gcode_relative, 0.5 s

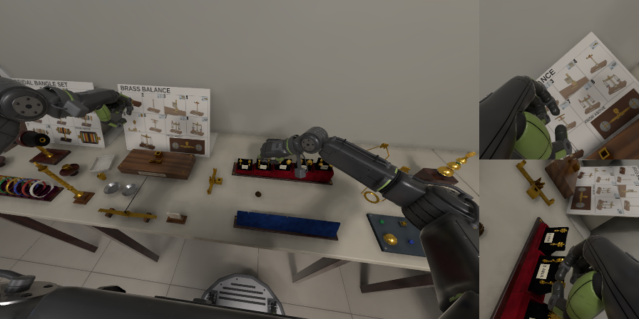R 553 -57 69, 35 1 -94, 13 99 6, 0, tips 18 35 106, 19 53 108, 6 44 66, -10 42 59, -21 41 53. L 502 412 270, 37 -7 -93, -91 17 -37, 6, tips 18 -32 106, 18 -63 108, 6 -43 74, -10 -40 66, -22 -40 59. Base. Camera 102 11 554, 68 7 -73, 11 -99 0

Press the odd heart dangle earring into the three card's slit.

T1 G91 G1 X1.0 Y0.9 Z2.8 A0.0 B0.0 C0.0 S0.1
T2 G91 G1 X0.0 Y0.0 Z0.0 A0.0 B0.0 C0.0 S6.2
